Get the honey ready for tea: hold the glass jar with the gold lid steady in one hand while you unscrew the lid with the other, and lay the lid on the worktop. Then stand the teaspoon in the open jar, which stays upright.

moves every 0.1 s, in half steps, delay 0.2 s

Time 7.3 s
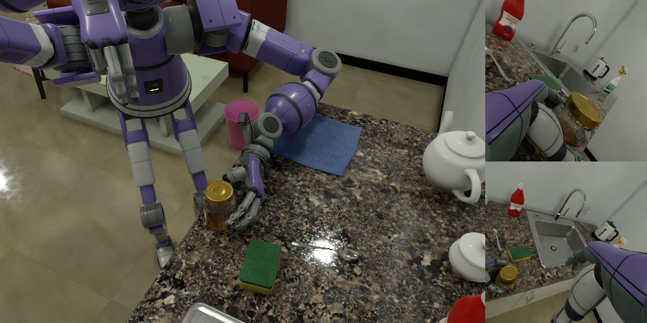C546 R452588385500600500535500406096t515488623i524605624m506606625r490540566e376573399 L489662375421534448445500584079t515500624i521405626m504405625r488404622e554645482

Lt500495500i500503500m500505500r500505500
Lt500495500i500503500m500505500r500505500
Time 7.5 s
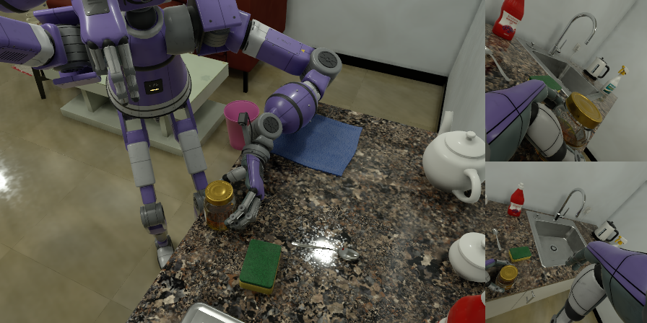C546 R452588385500600500535500406096t515488623i524605624m506606625r490540566e376573399 L489662375421534448445500584075t515497624i521406626m504408625r488407622e554645482

Lt500495500i500503500m500505500r500505500
Lt499500500i500503500m500499500r500505500
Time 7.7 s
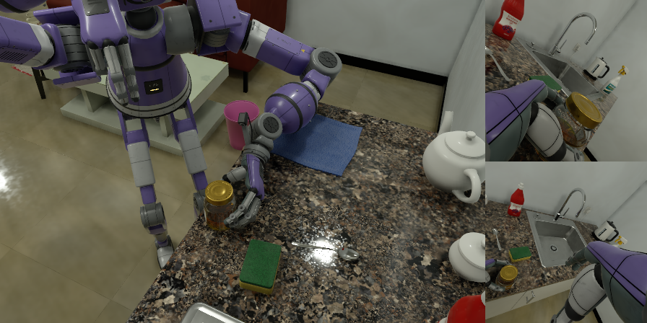C546 R452588385500600500535500406096t515488623i524605624m506606625r490540566e376573399 L489662375421534448445500584069t515494624i521408626m504411625r488410622e554645482

Lt500501500i500503500m500499500r500501500
Li500503500
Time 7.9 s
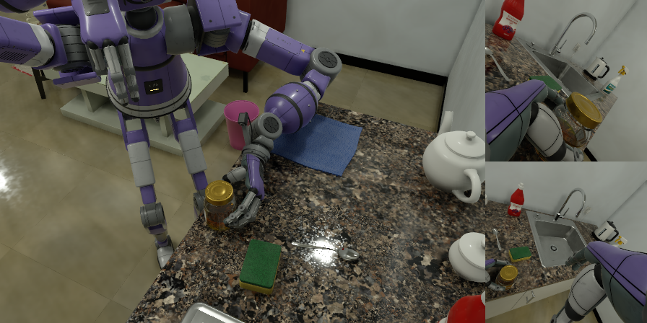C546 R452588385500600500535500406096t515488623i524605624m506606625r490540566e376573399 L489662375421534448445500584066t515493624i521411626m504412625r488414622e554645482

Li500503500
Li500503500
Li500504500
Lt500490500m500503500r500501500
Lt501471497i500514499m500508499r500504500
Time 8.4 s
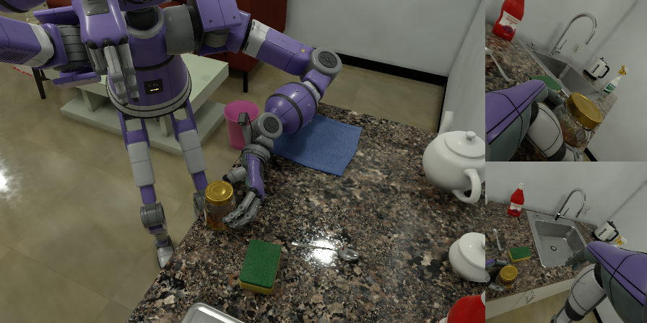C546 R452588385500600500535500406096t515488623i524605624m506606625r490540566e376573399 L489662375421534448445500584066t515494624i521414626m504411625r488413622e554645482

L500500500t503455489i499523497m500513498r500506500
R502504501500504500500t500503501i500494501m500497500 L500498500t504452486i499527495m500514497r500508500
R510528503500520500500t500508501i500489501m500492500 L492486507t504452485i499529494m500517497
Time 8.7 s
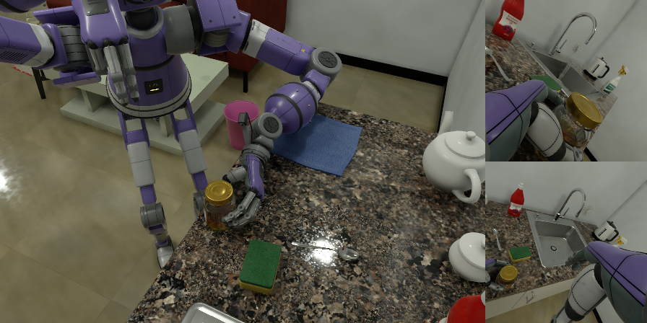C546 R452588385500600500535500406096t515488623i524605624m506606625r490540566e376573399 L488662375421534448445500584062t515491624i521415626m504413625r488414622e554645482

R522556505500538500500t500512501i500486501m500488500 L481474515500502500500i500530494r501509499
R532580508500554500500t500512501i500489500m500488500 L463470528500510500500
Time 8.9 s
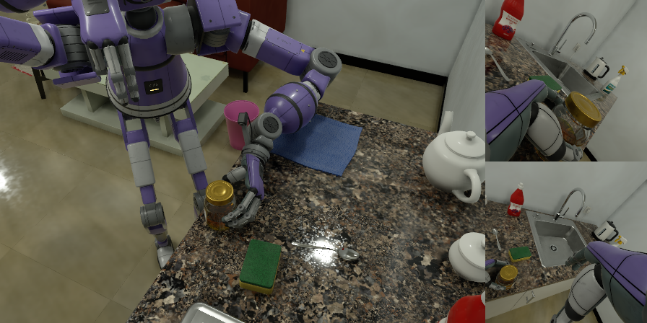C546 R452588385500600500534500406096t515488623i524604625m506606625r490540566e377573399 L488662375421534448445500584059t516489624i520415626m504413625r487414622e554645482

R536594510500564500500t500510500i500496500m500489500 L450476539500516500500
R539606511500572500500t500505500i500497500m500495500e582496498 L443488545500522500500
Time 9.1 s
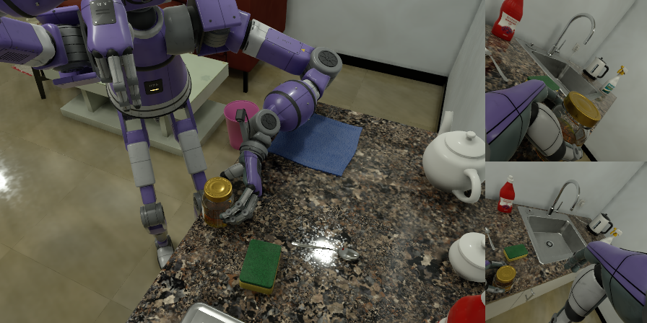C546 R455596386500600500516500401082t515497624i524593626m506597625r490540566e383573398 L486659377421534449446500584059t516489625i520416625m503413625r487414622e555643482

R542612511500576500500t500500499i500499500m501500500e593492508 L444502543500526500500
R544612511498578499500t500510500i500493500m500495500r500500499e601492514 L451506538500522500500
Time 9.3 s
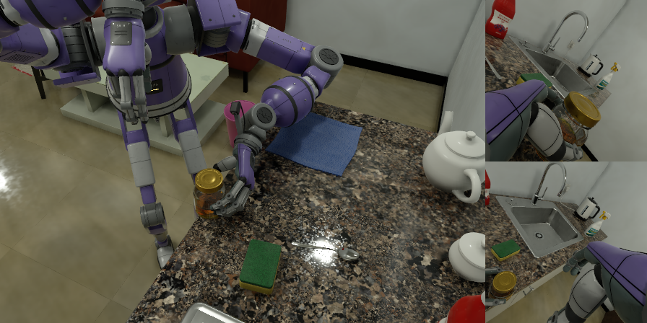C546 R458604387500600501497501400074t515502625i524590626m506592625r490540566e387574397 L481657381419534453450500587059t516489625i521416625m504414625r487414621e555643483

R542610511498582499500t500502500i500499500m500498500r501500500e608508514 L462504530500516500500
R531584509498588499500t500511500i500496500m500494499r500500499e598522511 L478500516500510500500
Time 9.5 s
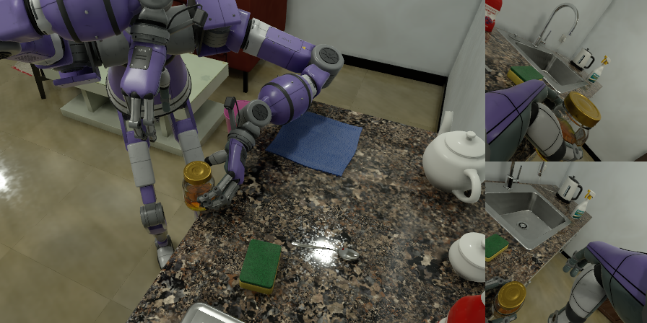C546 R462616388500600501470501405070t515504624i524589626m506590625r490540566e396573398 L475657386415534461458500591059t516489625i521416625m504414625r487414621e555642483

R520558506500590500500t500497500i500503500m500501500r500500501e580520515
R510528503500590500500e562510519 Lt502453484
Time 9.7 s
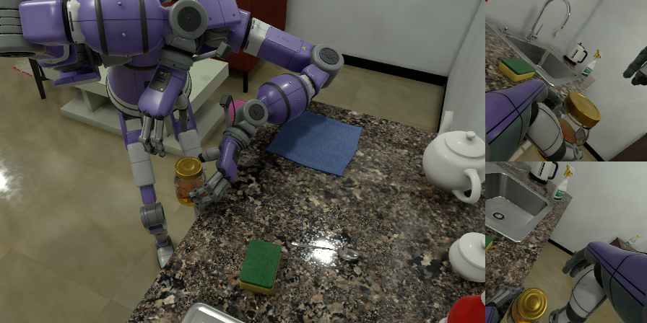C546 R467628389500600500443500418062t515509624i524585626m506587625r490540566e408573400 L470658389412534466464500593059t516489625i521416625m504414625r487414621e555642482

R504508502498590499500e542508515 L502500501
R500500500498592499500t500497500e534506513
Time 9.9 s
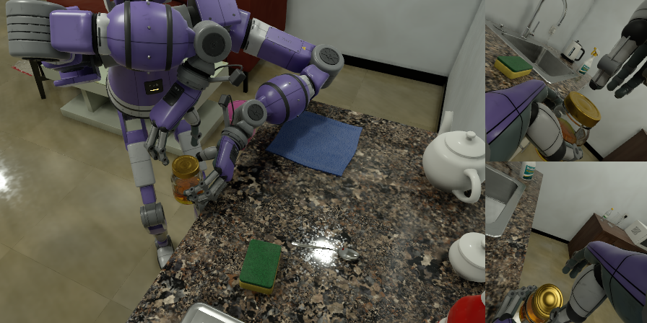C546 R469635390500600500419500442059t515511624i524585626m506586625r490540566e417576401 L469658390412534468466500594059t516489625i521416625m504414625r487414621e555642482

R500500500501592498500e529502513
R500498500501590498500e519504507
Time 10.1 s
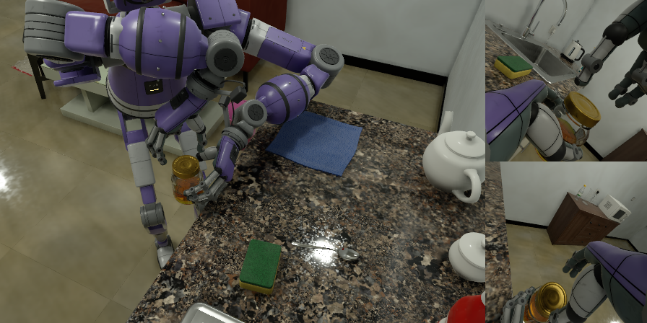C546 R470636390500600500404500471066t515507624i524588626m506588625r490540567e422577403 L470658390412534468466500594059t516489624i521416625m504414625r487414621e555642482

R500498500500588500500
R500500500500590500500
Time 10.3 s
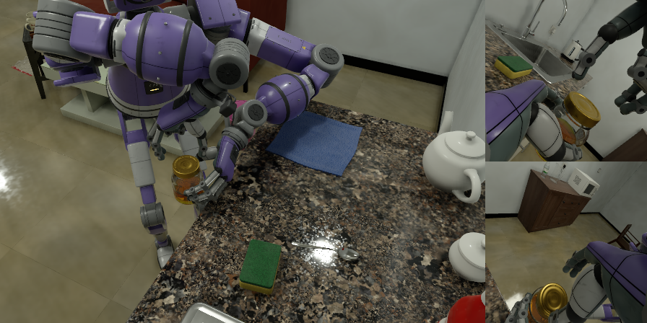C546 R470636390500600500400500507067t515506624i524588626m506588625r490540567e425577404 L470658390412534468466500594059t515489624i521416625m504414625r487414621e555642482

R498502499500592500500e477526470
R498502499500590500500
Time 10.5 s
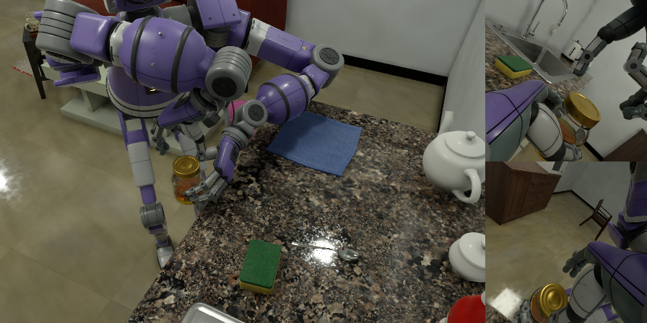C546 R470636390500600500408500538067t515506624i524588626m506588625r490540567e426578404 L470658390412534468466500594059t515489624i521416625m504414625r487414621e555642482

R498500499501590498500
R500498500501590498500
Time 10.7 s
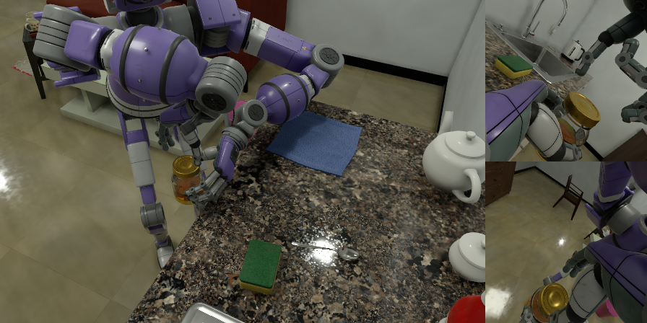C546 R470636390500600499426500567067t515506624i524588626m506588625r490540567e424581401 L470658390412534468466500594059t515489624i521416625m504414625r487414621e555642482

R499500502500592500500e424504472
R497500501500592500500e413512468
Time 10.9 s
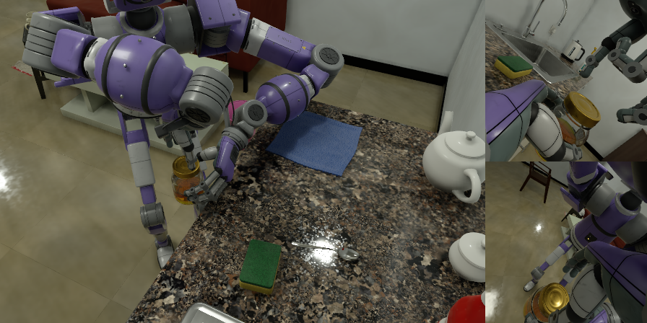C546 R470636390500600500460500592067t515506624i524588626m506588625r490540567e417581397 L470658390412534468466500594059t515489624i521416625m504414625r487414621e555642482

R498500499501592498500
R500500500501592498500
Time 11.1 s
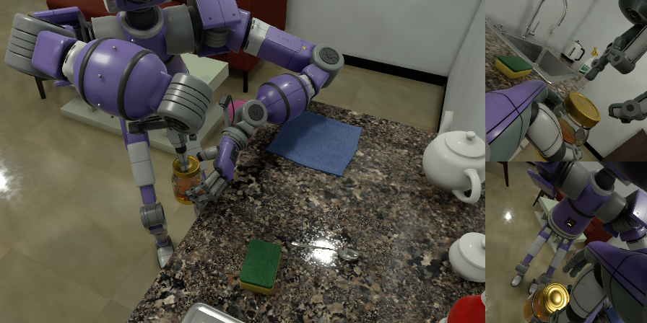C546 R470636390500600500484500599067t515506624i524588626m506588625r490540567e413581396 L470658390412534468466500594059t515489624i521416625m504414625r487414621e555642482

R499498502499588497500e410484500
R499498502499578497500e420492501
